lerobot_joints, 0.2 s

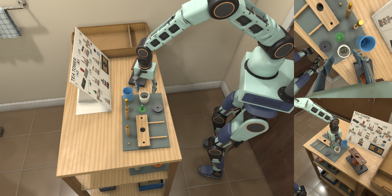R joints -31 50 -19 93 22 41 89, 545 160 101, 0 0 -100, 100 5 0, 74. Torso joints 441. Base. Camera 308 851 969, 19 -58 -79, -95 -31 0
{"j1.pos": -30.8, "j2.pos": 49.8, "j3.pos": -18.9, "j4.pos": 92.6, "j5.pos": 21.7, "j6.pos": 41.0, "j7.pos": 89.1, "grip.pos": 53, "t1.pos": 440.8, "forward.pos": 0.0, "left.pos": 0.0, "turn_left.pos": 0.0}

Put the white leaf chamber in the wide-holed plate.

{"j1.pos": -31.8, "j2.pos": 50.1, "j3.pos": -20.2, "j4.pos": 92.6, "j5.pos": 23.1, "j6.pos": 41.3, "j7.pos": 93.4, "grip.pos": 53, "t1.pos": 440.8, "forward.pos": 0.0, "left.pos": 0.0, "turn_left.pos": 0.0}
